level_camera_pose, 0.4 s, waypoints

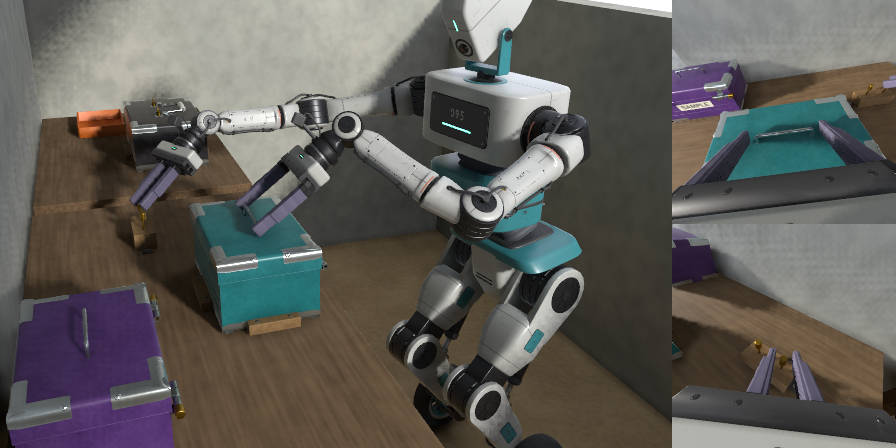R -464 611 1557, -53 58 -61, -75 0 66, 30. L -165 530 1278, -75 60 -27, -34 0 94, 128. Base. Camera 698, 0 39 92, 100 -1 0
R384653639447558439425500566030 L459632570425560473466500594128 B500500500

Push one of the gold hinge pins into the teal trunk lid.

R384653639446558439425500566000 L459632570425561474467500594128
